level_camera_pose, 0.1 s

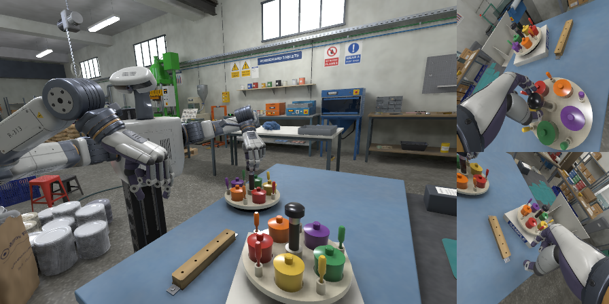R -164 179 421, 0 100 0, 100 0 5, 21, tips 15 21 124, 15 73 126, 7 43 74, -10 40 66, -21 39 60. L 76 262 838, 1 100 1, -22 -1 97, 46, tips 15 -16 124, 24 -78 126, 6 -77 125, -10 -40 66, -21 -39 59. Base. Camera 416, -1 23 97, 100 5 0
R459545355500600500600500505021t500500500i500500500m500500500r500500500l500500500 L519566460501600501478499597046t500500500i500500500m500500500r500500500l500500500 B500500500

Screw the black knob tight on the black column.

R459545355500600500600500505022 L519565459500600500438500579046
